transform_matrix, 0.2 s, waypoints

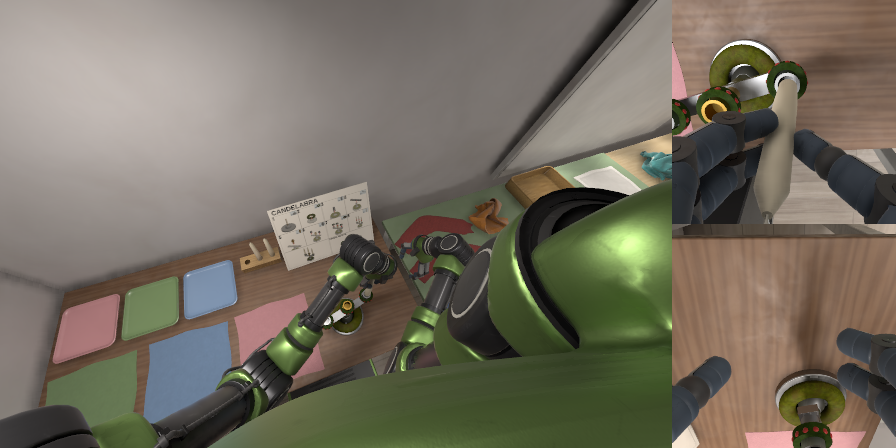R 331 -392 198, -1 21 -98, -100 -8 0, 63, tips 0 -41 145, 12 39 147, -12 40 147. L 295 -219 293, 2 5 -100, -19 -98 -5, 7, tips 0 13 145, 12 -12 146, -12 -11 146. Base. Head -20 58. Camera 97 -26 1039, 50 -18 -85, -34 -94 0
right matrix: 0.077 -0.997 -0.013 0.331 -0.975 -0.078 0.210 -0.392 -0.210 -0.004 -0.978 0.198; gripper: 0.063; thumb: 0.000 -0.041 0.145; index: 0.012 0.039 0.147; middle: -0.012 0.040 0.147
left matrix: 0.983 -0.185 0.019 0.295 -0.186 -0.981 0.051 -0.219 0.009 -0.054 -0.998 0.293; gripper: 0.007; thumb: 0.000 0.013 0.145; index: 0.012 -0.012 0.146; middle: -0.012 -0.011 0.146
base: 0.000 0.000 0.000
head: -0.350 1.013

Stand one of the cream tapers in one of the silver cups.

right matrix: 0.077 -0.997 -0.013 0.331 -0.975 -0.078 0.209 -0.392 -0.210 -0.004 -0.978 0.198; gripper: 0.064; index: 0.012 0.040 0.147; middle: -0.012 0.041 0.147
left matrix: 0.982 -0.185 0.026 0.295 -0.186 -0.981 0.056 -0.219 0.015 -0.060 -0.998 0.290; gripper: 0.000; thumb: 0.000 0.005 0.142; index: 0.012 -0.004 0.143; middle: -0.012 -0.006 0.144
head: -0.352 1.013
